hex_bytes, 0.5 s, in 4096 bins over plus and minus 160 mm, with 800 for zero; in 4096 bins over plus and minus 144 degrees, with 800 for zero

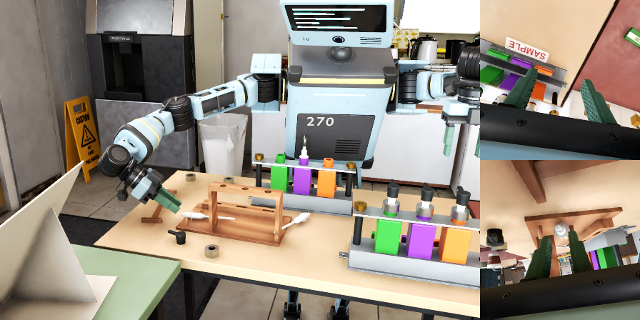R -181 525 1071, 77 64 -2, 2 0 100, 24. L 537 326 961, 0 100 0, 99 0 -12, 62. Base. Camera 576, 0 34 94, 100 0 0

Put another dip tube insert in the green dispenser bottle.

7F880397B800800800C70800800800800800800708800800800
